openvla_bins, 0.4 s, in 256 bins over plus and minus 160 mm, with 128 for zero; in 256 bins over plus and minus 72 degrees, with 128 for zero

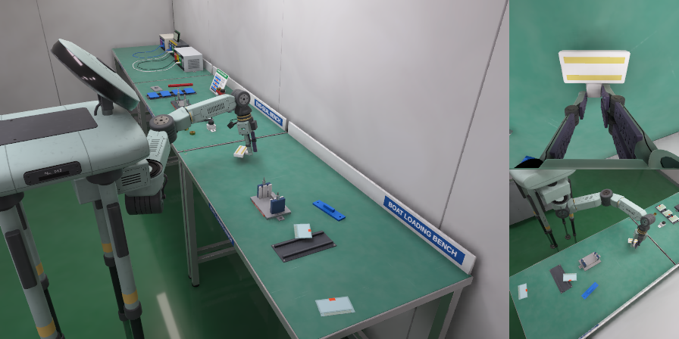R -15 -89 1825, 18 88 44, 28 -47 83, 23. Base. Camera 870, 1 -87 -49

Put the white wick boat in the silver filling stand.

153 165 54 129 164 150 20 128 128 128
